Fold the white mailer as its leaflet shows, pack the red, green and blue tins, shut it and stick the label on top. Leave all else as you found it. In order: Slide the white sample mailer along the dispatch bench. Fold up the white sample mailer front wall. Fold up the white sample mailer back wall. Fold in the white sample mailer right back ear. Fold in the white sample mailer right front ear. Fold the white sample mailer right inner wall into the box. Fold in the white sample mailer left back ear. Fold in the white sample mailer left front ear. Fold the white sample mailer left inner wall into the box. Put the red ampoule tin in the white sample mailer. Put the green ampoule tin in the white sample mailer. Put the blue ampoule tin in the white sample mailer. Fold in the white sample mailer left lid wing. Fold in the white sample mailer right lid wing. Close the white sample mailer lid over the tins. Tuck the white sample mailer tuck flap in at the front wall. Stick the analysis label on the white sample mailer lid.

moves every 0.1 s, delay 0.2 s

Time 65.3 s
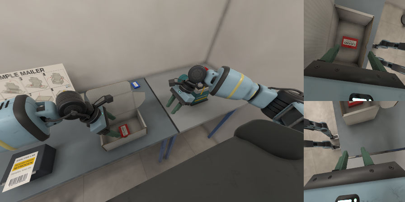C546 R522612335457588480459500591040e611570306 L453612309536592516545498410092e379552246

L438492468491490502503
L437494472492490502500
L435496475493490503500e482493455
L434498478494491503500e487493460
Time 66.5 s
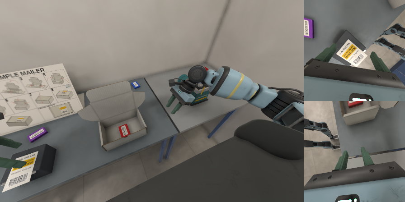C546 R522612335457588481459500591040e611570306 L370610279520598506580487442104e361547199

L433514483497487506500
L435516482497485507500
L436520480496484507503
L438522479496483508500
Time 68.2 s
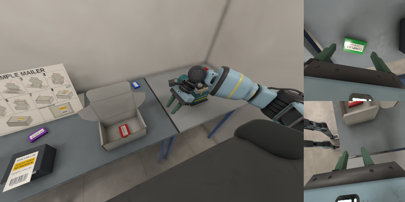C546 R522612335457588480459500591040e611570306 L320635263500600500598500481107e362555204

L500509500
hold
hold
L500500500500500500475
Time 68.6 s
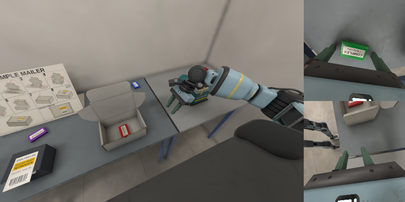C546 R522612336457588481459500591040e611570306 L320641263500600500598500482107e363557205

hold
hold
hold
L500500500500500500476
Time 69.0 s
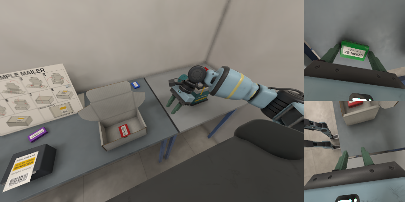C546 R522612336457588480459500591040e611570306 L320641263500600500598500482082e363557205

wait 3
L500500500500500500490
L500500500500500500490
L500500500500500500490
hold
L500498500
L500490500
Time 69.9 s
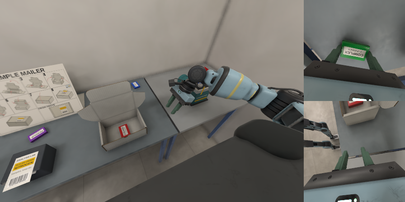C546 R522612336457588480459500591040e611570306 L320641263500600500598500482074e363557205

L500480499
L500473499
L500472500
L500482500
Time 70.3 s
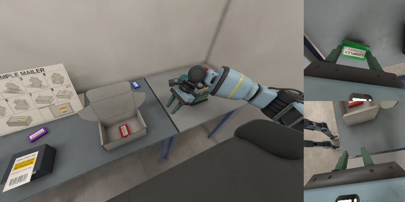C546 R522612336457588480459500591040e611570306 L320636263500600500598500482074e362555204

L501494500
hold
hold
L521481507498507495500
L544464515496513490500
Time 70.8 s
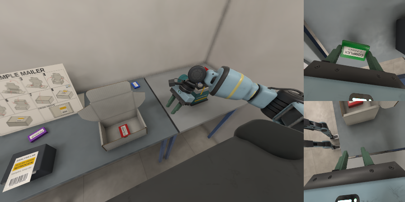C546 R522612336457588480459500591040e611570306 L321630263500600500598500482074e362553201

L558463521497514491500
L563473523499513494500e500489500
L566481523500511498500e500491502
L566486523501510500500e500493507
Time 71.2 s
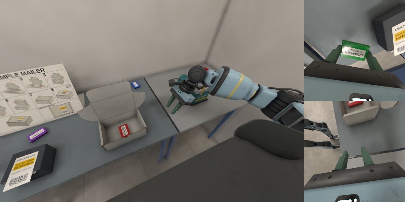C546 R522612336457588480459500591040e611570306 L339617269510599496593489466074e361548201

Re501497500 L567491523503509501500
L567494523503509502500
L567495524504509503500
L566500523503509503500
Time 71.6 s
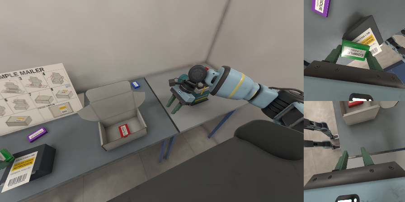C546 R522612335457588480458500591040e611570306 L364612277509599496588490454074e362545204

L566499524504510503500
L567500524504511504500
L566501523503512504500
L566502523503513503500e520499549
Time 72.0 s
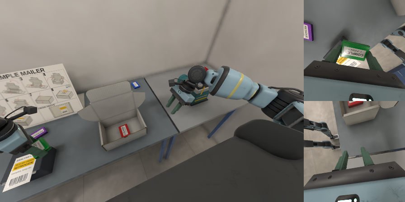C546 R522612335457588480459500591040e611569306 L396611289503600501580498440074e365546221

L566502523502515503500e525498551
L566502521501517503500e531500552
L562502519498522501500e535501549
L556504518495526499500e536503544
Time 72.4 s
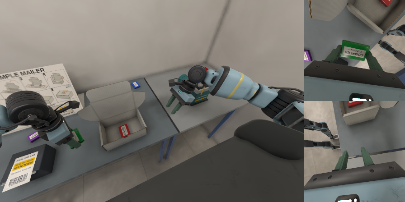C546 R522612335457588480459500591040e611569306 L421612298499600504568504427074e373545237

L540513524496518499500
L525524530
L512535523
L504542511
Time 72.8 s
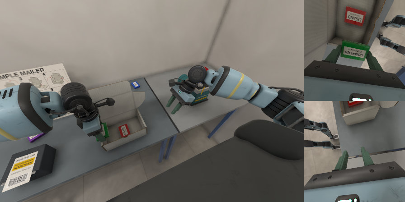C546 R522612335457588480458500591040e611569306 L445616308499600500542500409074e391549259

L500543504
L501539502
L504529502
L506517503
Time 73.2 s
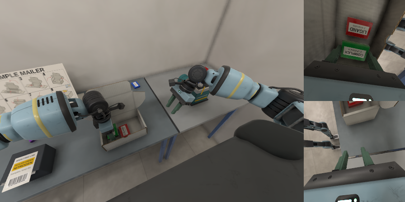C546 R522611335457588481459500591040e611569306 L448633313500600500542500409074e396559261

L505507502
hold
hold
L499500500
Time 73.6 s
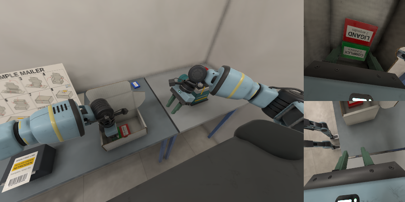C546 R522611335457588480459500591040e611569306 L450640314500600500542500409074e398561262

hold
L500500500500500500512
L500500500
hold
hold
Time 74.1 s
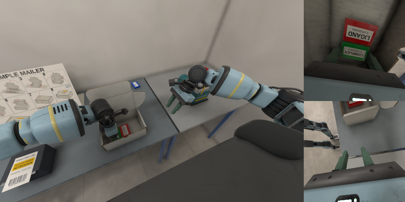C546 R522612335457588480459500591040e611569306 L450640314500600500542500409074e398561262

hold
hold
R493508524502498496540 L500478499
R487516549504496492540 L500455498
R483520558505495490540 L498446496e489468496
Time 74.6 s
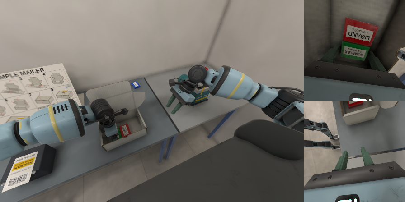C546 R522612336458589481458500591040e611569306 L450639314500600500542500409086e398561262

R483520558506495490540 L494452490500500499495e486470492
R485518555506495490534 L485463480501500497500
R486517552505495491500 L475477471502500495485
R489511536504496493500 L465488468504500491500
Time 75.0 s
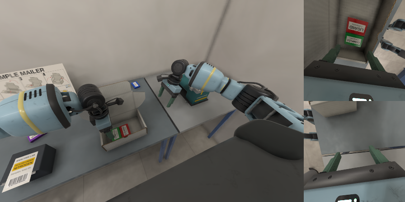C546 R515621363473595485451500587101e585572319 L447616309501600501542501409081e389548258

R495505515 L458494469506500486486
R500501503 L455498468507500483500
L455498468507500482486
L454499470508500482500
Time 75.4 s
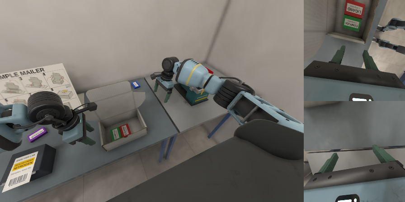C546 R512624373480597487448500585106e574571322 L430613296520598510542501409054e370550232

L453499470508500483500e483503425
L466499478506500488500e492499448
L486499491
hold
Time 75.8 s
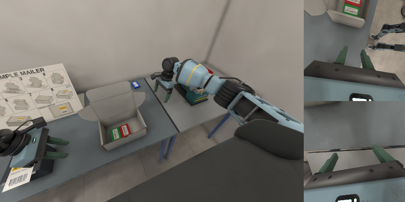C546 R512624373480597487448500585106e575571322 L413612285540589519543501410040e363552207

hold
hold
hold
hold
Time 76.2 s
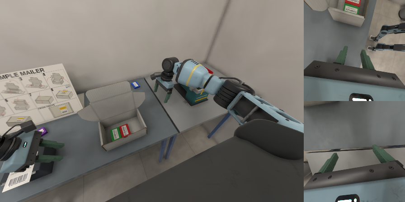C546 R512625373480597487448500585106e574571322 L412612284542588520542501409040e362552201

R499499501
L499500500
hold
hold
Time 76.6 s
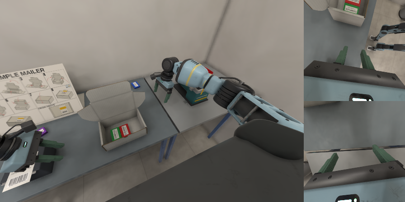C546 R512624373480597487448500585106e574571322 L412612284542588520542501409040e362552201

hold
B501501500
B508503500
L500501500 B519506500
B531510500
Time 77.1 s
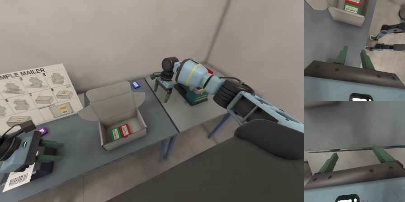C545 R512624373480597488448500585106e573571323 L411612284542588520542501409040e361552202

L498502503499500499500 B542515500
B550518500
B556520500
B560521500
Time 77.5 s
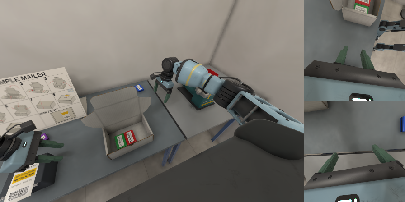C546 R512624373480597488448500585106e576571320 L411612284542588520542500409040e363552199

B561521500
B560520500
B556519500
B549518500
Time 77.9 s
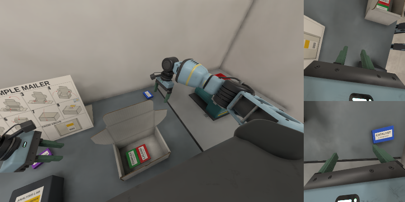C546 R512624373480597487448500585106e574571322 L411612284543588520542500409040e362552201

B541515500
B532511500
B521507500
B509503500
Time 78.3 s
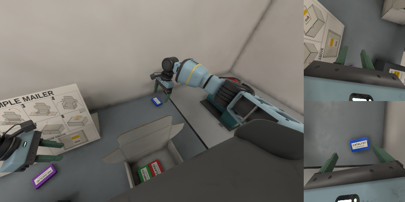C546 R512625373480597487448500585106e575571322 L412612284543588520542500409040e362552201

hold
hold
R500498496507500489500 B501500500
R498499495513500479500
